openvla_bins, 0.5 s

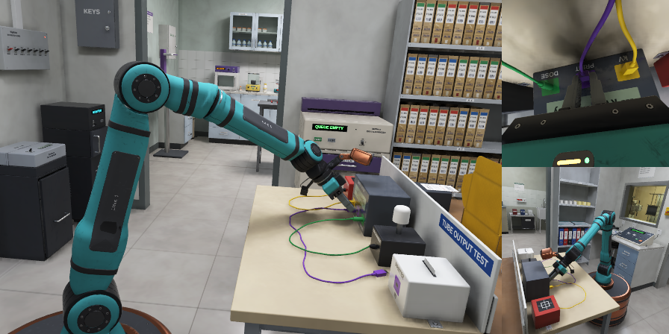R 323 130 1266, 66 74 14, 8 -25 96, 16. Camera 484, 5 -97 -26

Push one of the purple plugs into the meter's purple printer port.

136 128 127 128 128 128 0
